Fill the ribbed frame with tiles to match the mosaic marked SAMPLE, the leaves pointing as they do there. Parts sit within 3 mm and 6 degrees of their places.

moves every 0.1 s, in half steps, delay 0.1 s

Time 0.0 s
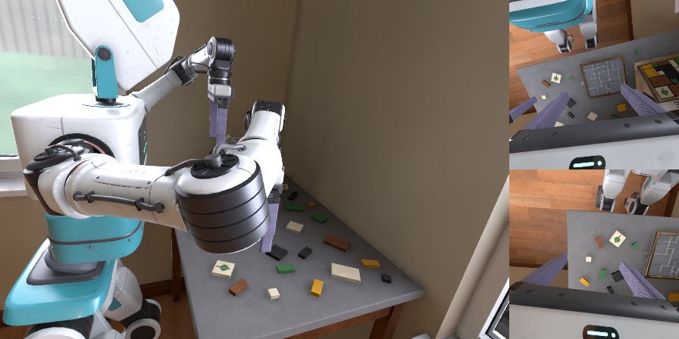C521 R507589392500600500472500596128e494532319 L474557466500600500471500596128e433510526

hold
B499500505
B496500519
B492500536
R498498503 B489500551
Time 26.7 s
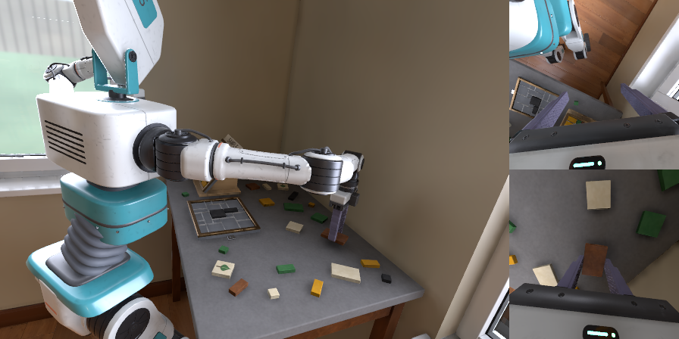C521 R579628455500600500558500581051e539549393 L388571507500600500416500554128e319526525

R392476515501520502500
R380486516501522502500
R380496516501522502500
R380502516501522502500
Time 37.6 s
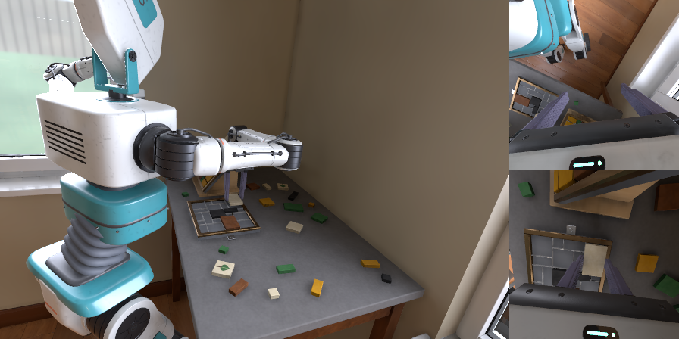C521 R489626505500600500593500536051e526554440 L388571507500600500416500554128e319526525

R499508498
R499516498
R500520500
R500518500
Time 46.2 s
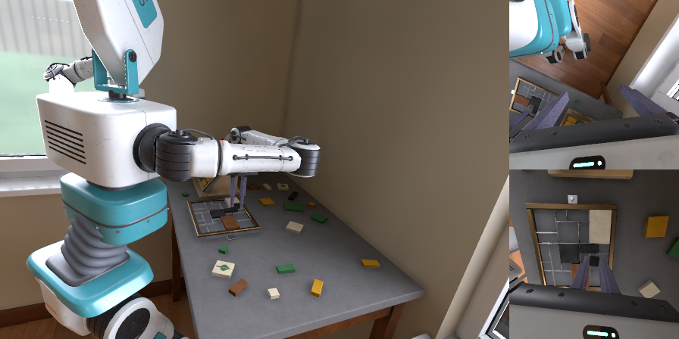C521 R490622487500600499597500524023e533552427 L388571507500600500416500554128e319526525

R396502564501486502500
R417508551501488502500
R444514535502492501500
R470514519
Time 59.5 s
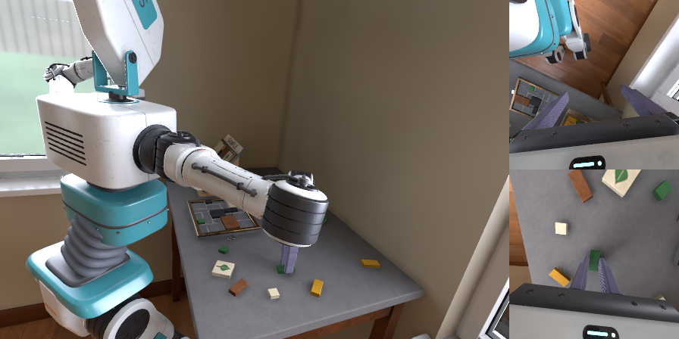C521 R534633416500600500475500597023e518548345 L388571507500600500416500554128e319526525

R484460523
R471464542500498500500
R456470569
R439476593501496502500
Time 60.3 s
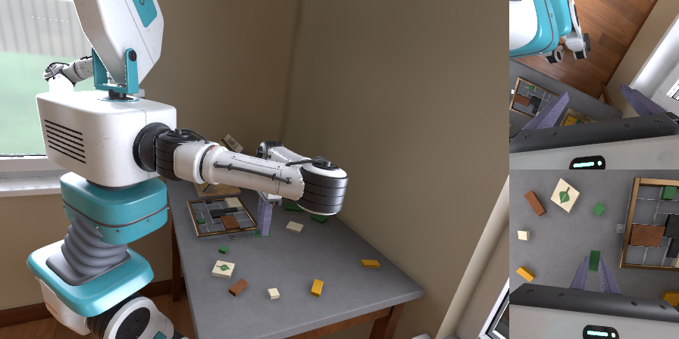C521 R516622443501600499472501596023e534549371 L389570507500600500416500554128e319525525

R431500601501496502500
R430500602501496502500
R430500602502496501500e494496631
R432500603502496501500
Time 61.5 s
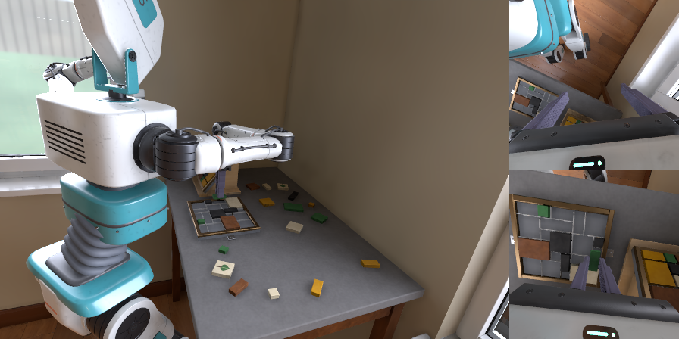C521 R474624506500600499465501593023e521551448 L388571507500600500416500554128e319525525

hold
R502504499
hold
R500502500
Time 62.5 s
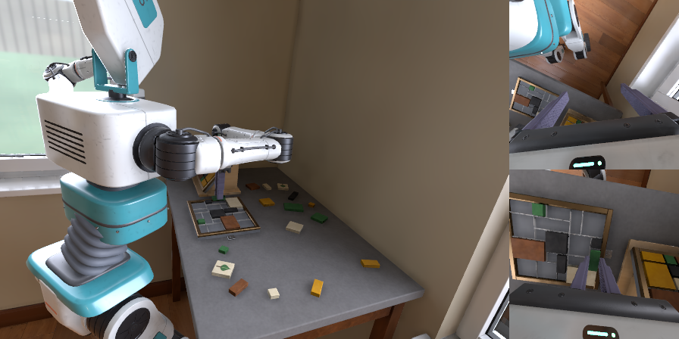C521 R474626507500600500464500593023e520552448 L388571507500600500416500554128e319526525

R500520500
R500512500
hold
hold
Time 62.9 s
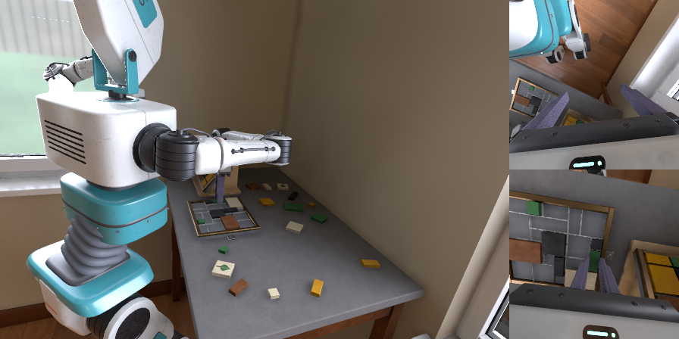C521 R474630507500600500464500593023e520554448 L388570507500600500416500554128e319526525

R500502500499500498510
R500500500499500498509
hold
hold
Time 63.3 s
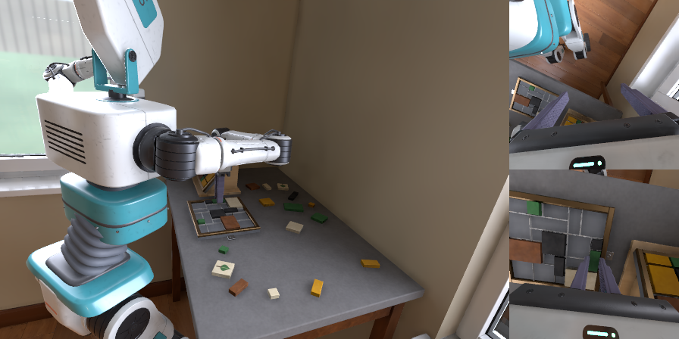C521 R474630507500600499464501593023e520554449 L388571507500600500416500554128e319526525

hold
hold
hold
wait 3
R502482499
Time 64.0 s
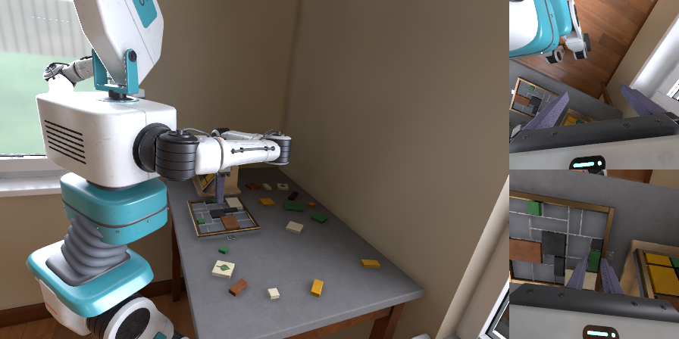C521 R474630506501600499464501593032e520554449 L388570507500600500416500554128e319526525

R503464497
R508454491
R511454486
R508472491
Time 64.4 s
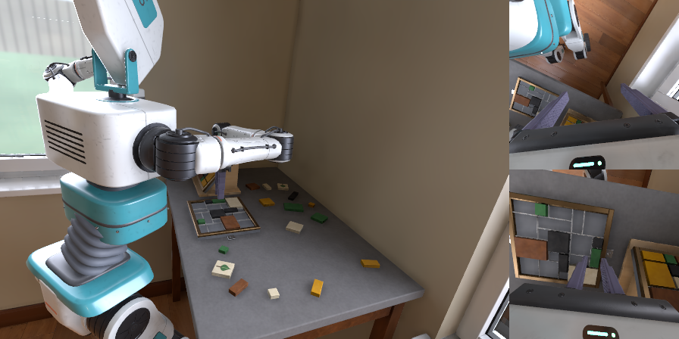C521 R475624506501600500464501593032e521551447 L388571507500600500416500554128e319526525

R501492498
hold
hold
B499500499
B494500489
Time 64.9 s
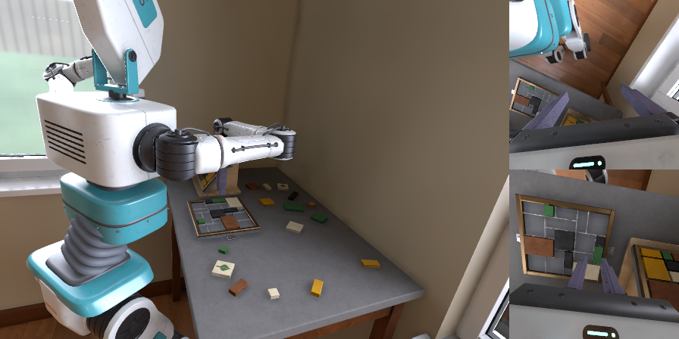C521 R476620504501600500464501593032e522549446 L388571507500600500416500554128e319526525

B486500473
R501498498 B477501456
L501498497 B470501446
R501498497 B468502443
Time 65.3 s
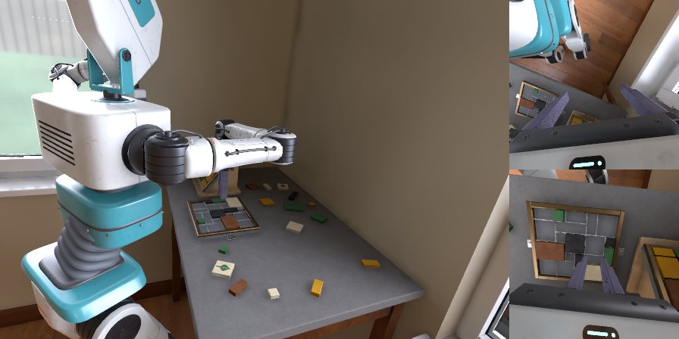C521 R479620494500600499471501596032e520549432 L392571503500600500420500560128e324526527

B471502447
B478501459
R499502503 B488500476
R499502503500500500500 B495500496
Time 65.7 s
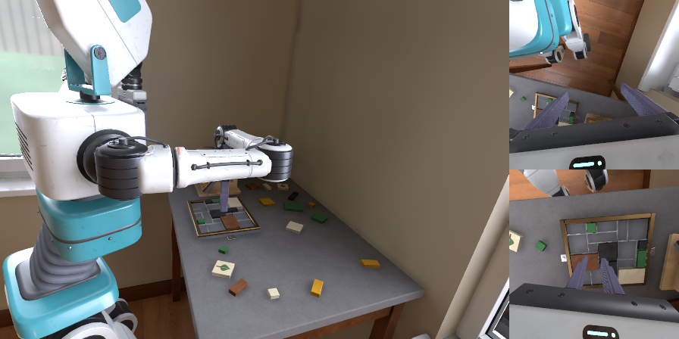C521 R482620471500600500487500599032e513549403 L398570494500600500431500572128e335525528

L499502503 B492500517
B483500536
R496496500 B474499550
B469498557
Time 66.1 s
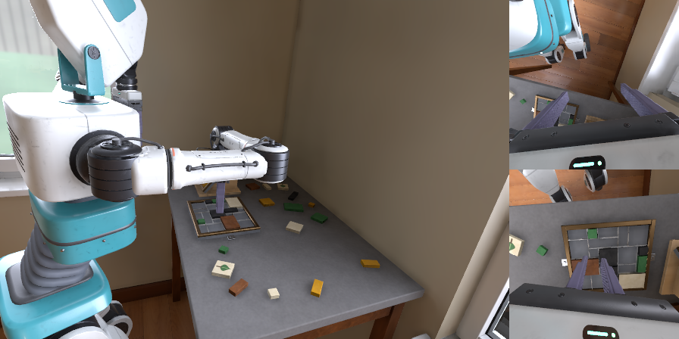C521 R478620471500600500485500599032e510549405 L394571492500600500429500571128e326526522

R498500501 L497500499 B469498556
B474499547
B482500533
L505500503 B492500515
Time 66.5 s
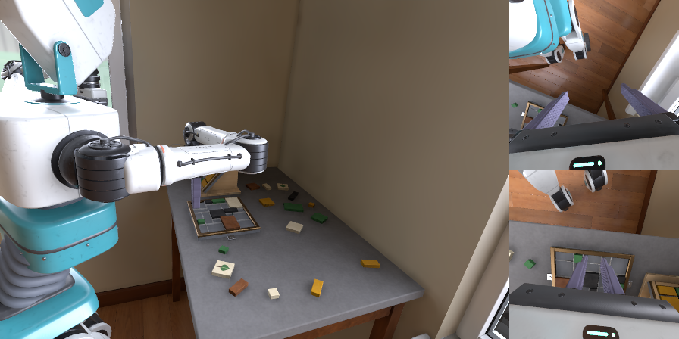C521 R454620475501600500467500594032e499549415 L367571480500600500417500556128e298526500

R504502499
hold
R502500499
hold
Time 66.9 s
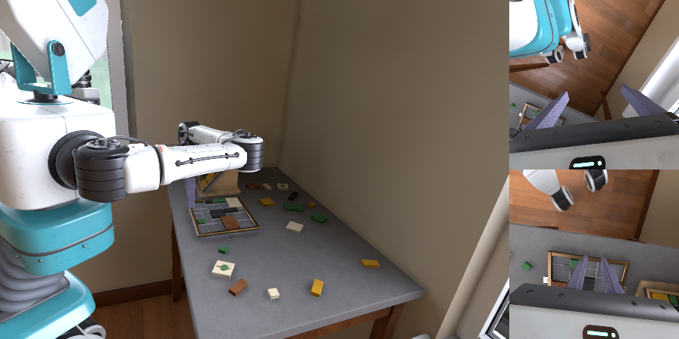C521 R452620475501600500464500593032e498549417 L364571478500600500416500554128e295526496

hold
hold
R515502481500508500510
R534506459501520502500
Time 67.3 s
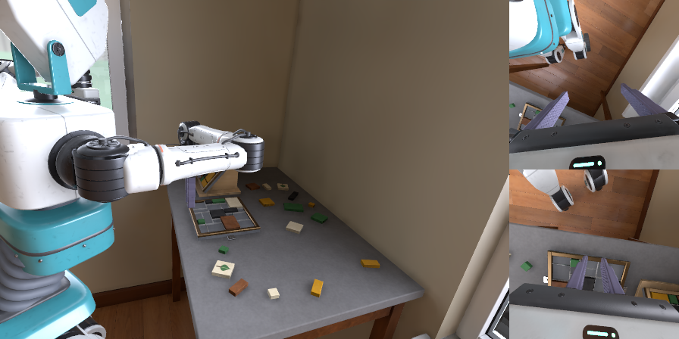C521 R452620475501600500464500593032e498549416 L364571478500600500416500554128e295526496

R556512434501534502500
R575514413500544500500
R582514403500548500500
R581514401498548501500
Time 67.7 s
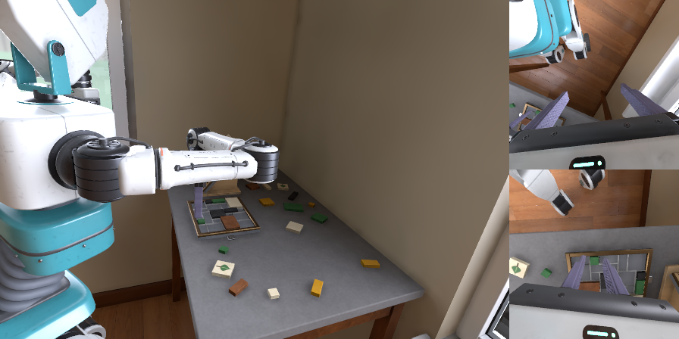C521 R463622461500600501488499599042e508550400 L364571478500600500416500554128e295526496

R581512401498548501500
R579508406498546501500
R562510428498536501500
R542514452498524499500
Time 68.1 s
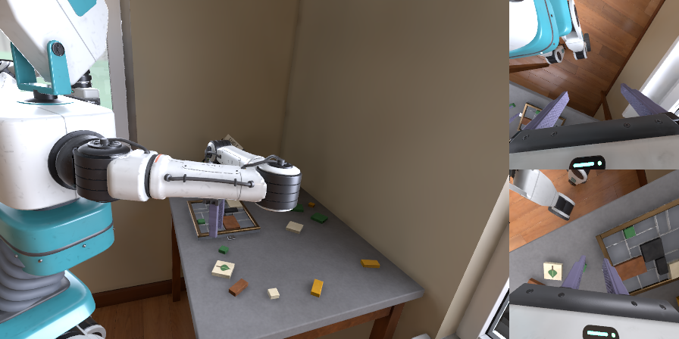C521 R481625439499600501524499597042e514551372 L364571478500600500416500554128e295526496

R522516475498512499500
R507514490
R501508498500502500500
hold
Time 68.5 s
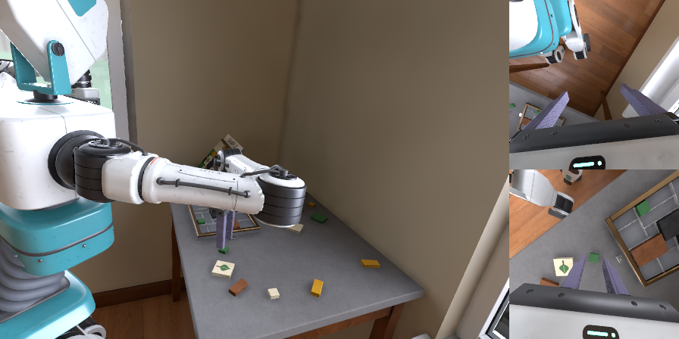C521 R487627433500600500535500594042e514552363 L364571478500600500416500554128e295526496

hold
R498512501499502498500e500496508
R498522499499504498500
R498522499500504500500
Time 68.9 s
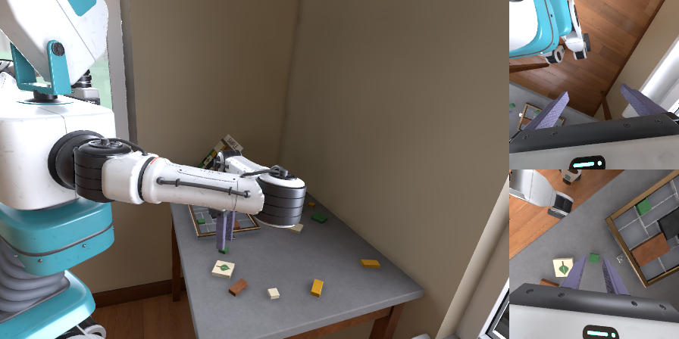C521 R487629432500600500537500593042e514552363 L364570478500600500416500554128e295525496

R498518501
R500510500
R500504500
hold
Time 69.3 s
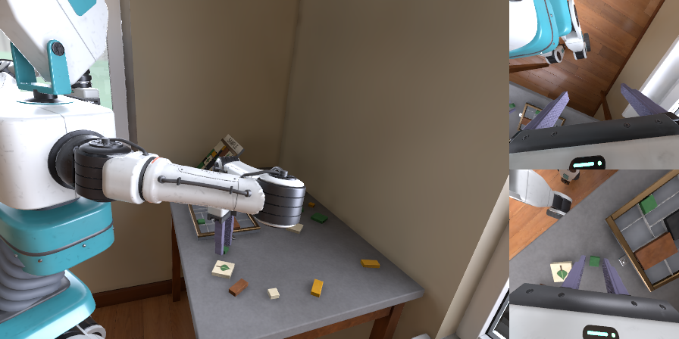C521 R487633432500600500538500592042e514553364 L364571478500600500416500554128e295525496

R500500500500500500472
hold
hold
hold
hold
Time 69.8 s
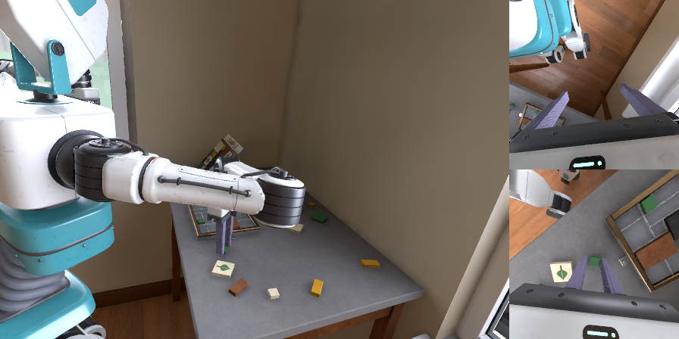C521 R487633432500600500538500592024e514553364 L364571478500600500416500554128e295526496

hold
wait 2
R501482504500502500500
R501466510500504500500
R500460527500512500500
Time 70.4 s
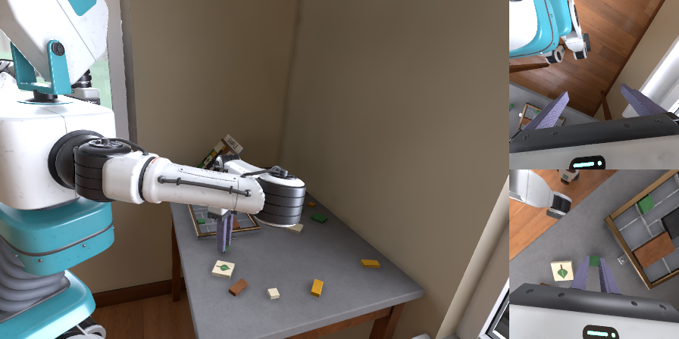C521 R487630433500600500540500592023e514552364 L364570478500600500416500554128e295526496

R499464546500522500500
R500470577500534500500
R500478600500546500500
R499488611500552500500
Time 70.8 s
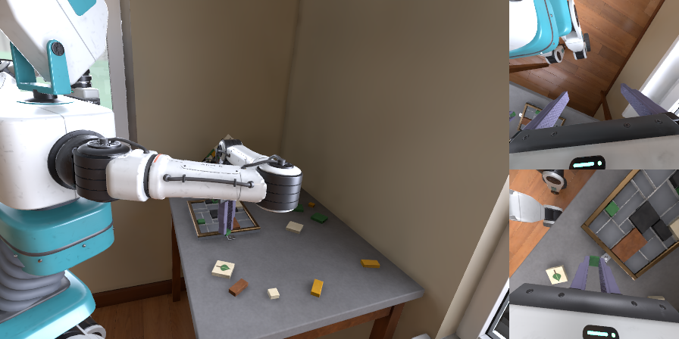C521 R487623446500600500558500582023e514551374 L364570478500600500416500554128e295525496

R499496611502552499500e477494600
R501500610502552499500
R503502608504550499500
R500510585503540497500
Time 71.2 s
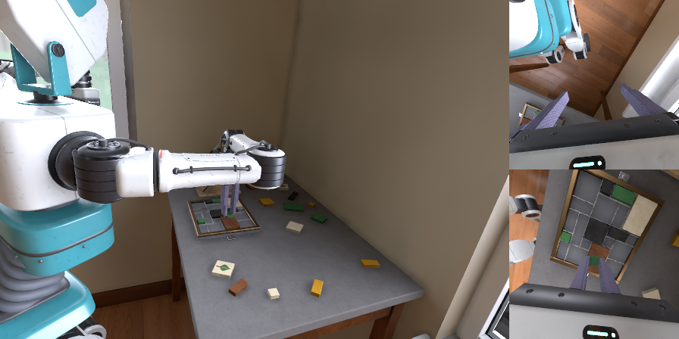C521 R487622471499600499585501552023e509550397 L364570478500600500416500554128e295526496

R500516556501526498500
R502516529502514499500
R503512512
hold
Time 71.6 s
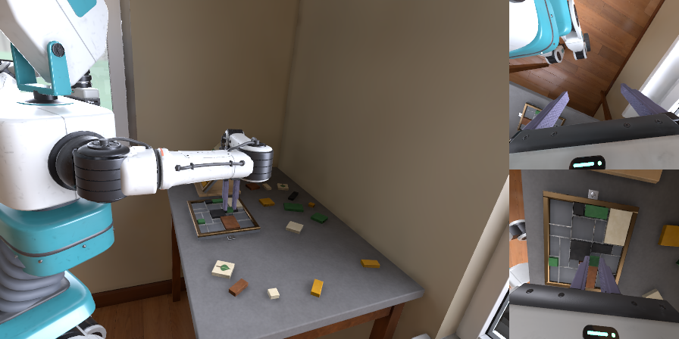C521 R487625481500600500593500536023e503552409 L364571478500600500416500554128e295526496

R500504500
hold
R500504500
R500502500
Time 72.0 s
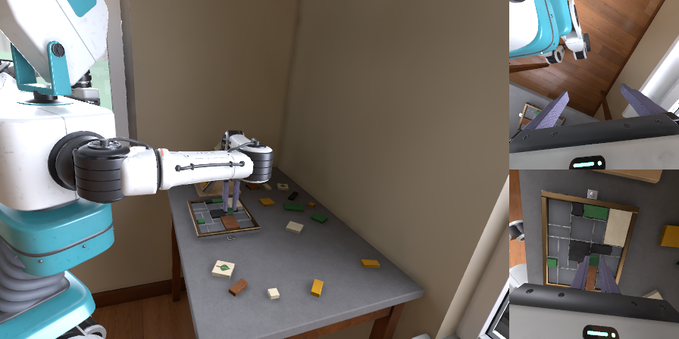C521 R487626482500600500593500536023e503552409 L364571478500600500416500554128e295526496

hold
hold
R500508500
R502514501
R502518501
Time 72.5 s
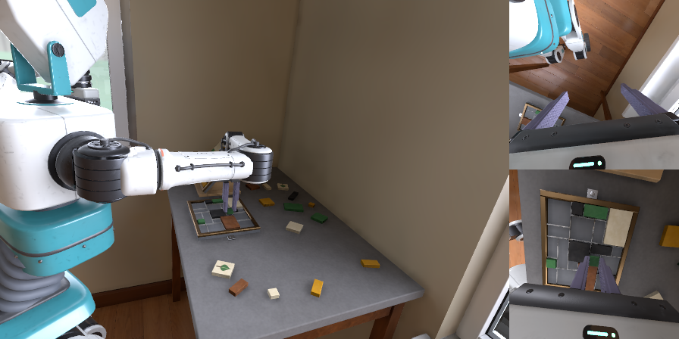C521 R487627482500600500593500536023e503553409 L364571478500600500416500554128e295526496

R500516500
hold
hold
R500500500500500500510
R500500500500500500509
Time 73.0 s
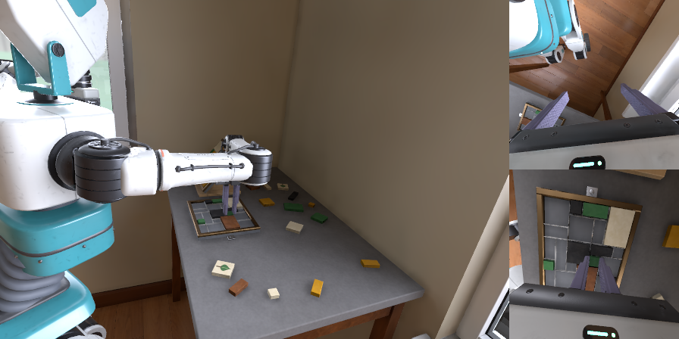C521 R487629482500600500593500536023e503554409 L364570478500600500416500554128e295526496

hold
hold
hold
hold
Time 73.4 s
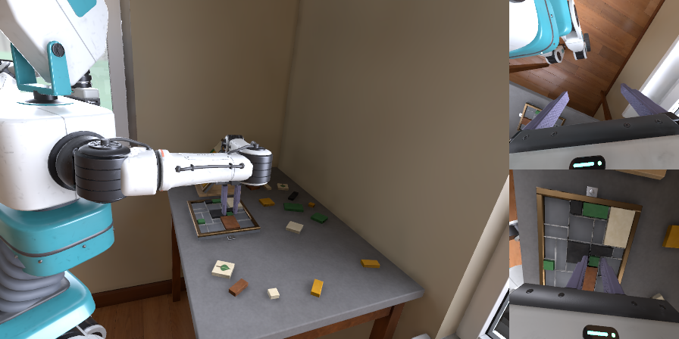C521 R487629482500600500593500536032e503554409 L364571478500600500416500554128e295526496

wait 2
R503482497500502500500
R508466491500504500510
R517472478500506500500
R529490462500510500500
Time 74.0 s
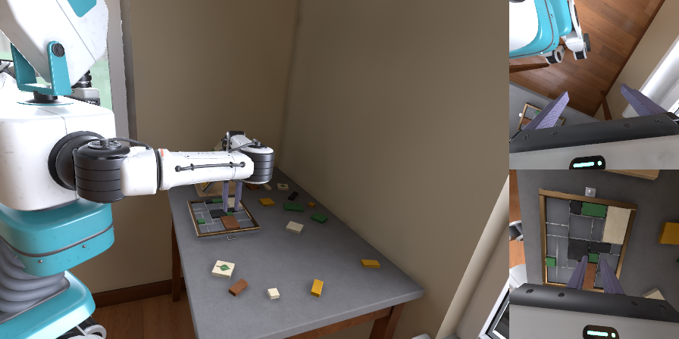C521 R488625480500600500594500535032e504552408 L364571478500600500416500554128e295526496

R550498437500516500500
R567500418500522500500
R575500407500524500500
R575500407498526501500
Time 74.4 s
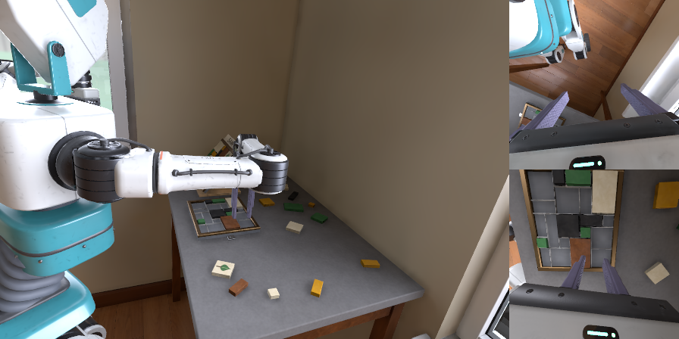C521 R500624465500600501598500521042e510551394 L364570478500600500416500554128e295526496

R573500408498526501500
R573500408498524501500
R575500407498524501500e504490415
R575500407500524500500
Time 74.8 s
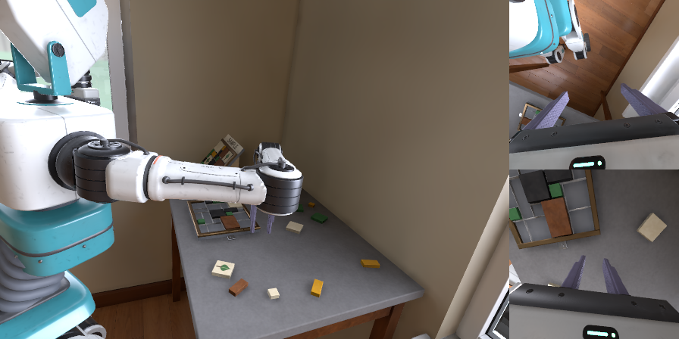C521 R517624445500600500600500502042e514551372 L364570478500600500416500554128e295526496

R573500410500524500500
R573500410498526501500
R575500407498526499500
R575502407499524498500
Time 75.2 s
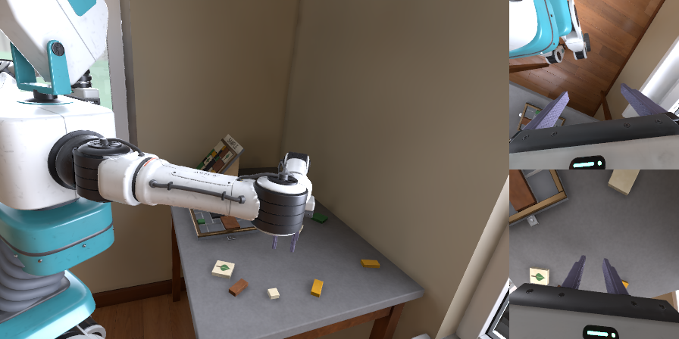C521 R531624427499600500599501485042e513550354 L364571478500600500416500554128e295526496

R575500407500524500500
R570500413498524501500
R555508432498518499500
R538516453499512498500
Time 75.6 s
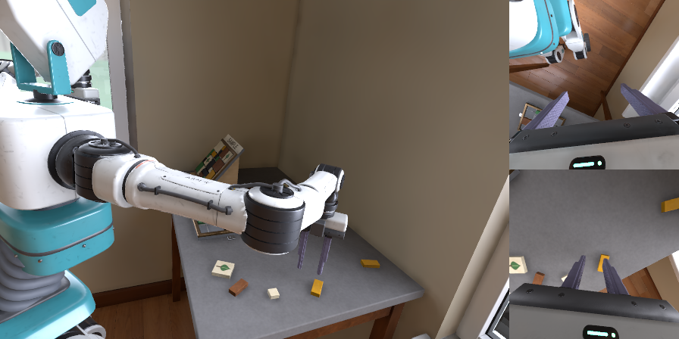C521 R549624404499600500594501465042e510550342 L364570478500600500416500554128e295526496

R520516475
R508514491500504500500
hold
hold
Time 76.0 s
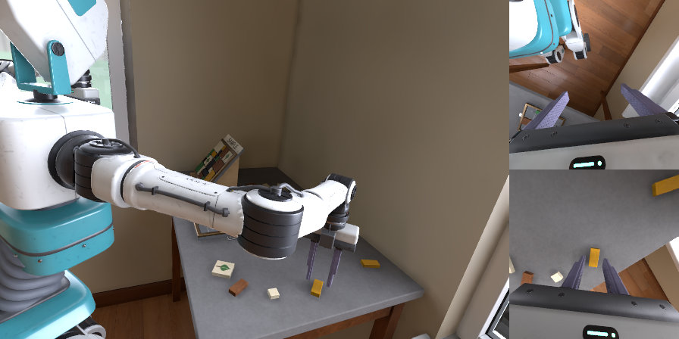C521 R553628399500600500592501460042e509550340 L364570478500600500416500554128e295526496

hold
R501512502
R501526502
R501526502
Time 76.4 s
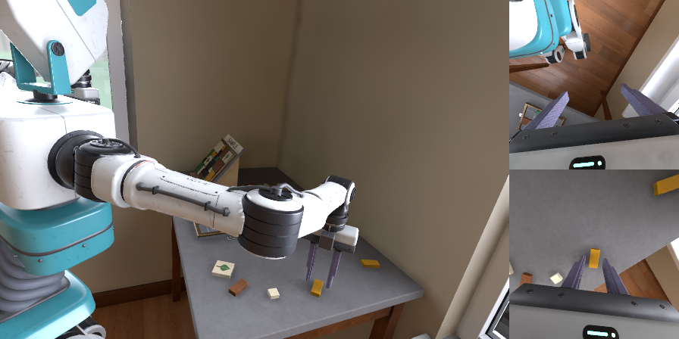C521 R553630400500600500592500461042e509550340 L364570478500600500416500554128e295526496

R500518500
R500510500
hold
hold
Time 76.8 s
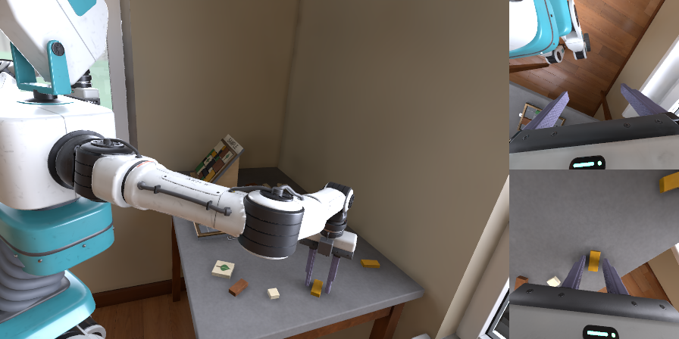C521 R553633400500600500592500460042e509551341 L364570478500600500416500554128e295526496

R500500500499498498472
hold
R500500500500500500500
hold
hold
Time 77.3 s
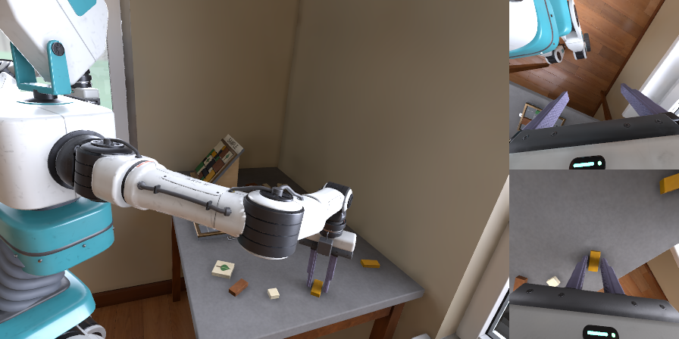C521 R553633400501600500592500461032e509551341 L364571478500600500416500554128e295526496

hold
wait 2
R497482503
R492466507500498500500
R477460513500494500500
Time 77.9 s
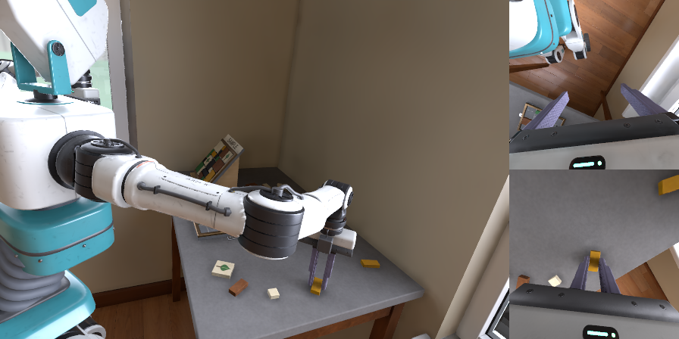C521 R553632400500600500592500461023e509551341 L364571478500600500416500554128e295526496

R459464525500490500500
R435470542500484500500
R413476557499478502500
R404486562499474502500
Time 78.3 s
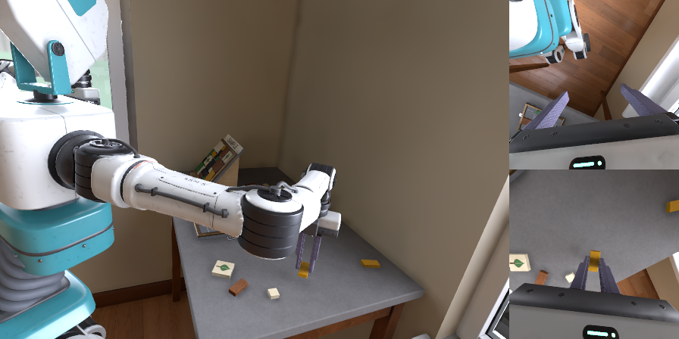C521 R541623407501600500596499471023e509550339 L364570478500600500416500554128e295526496

R404496564501474502500e511494530 Le500500500
R402502562501476502500
R404500562500476500500
R404502562501476502500
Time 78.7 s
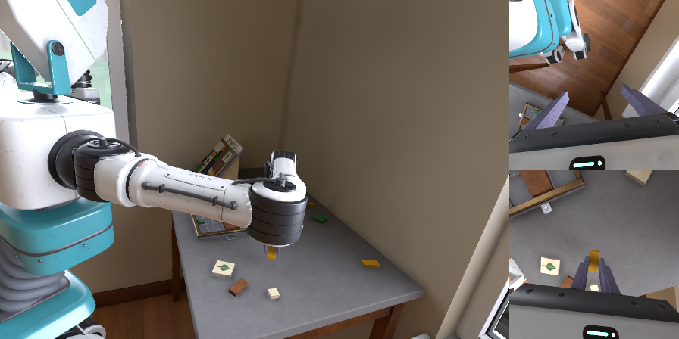C521 R522622420501600500599499487023e511549346 L364570478500600500416500554128e295526496

R404500562501476502500
R402500562501474502500
R402500562501474502500e509498579
R404500562501476502500
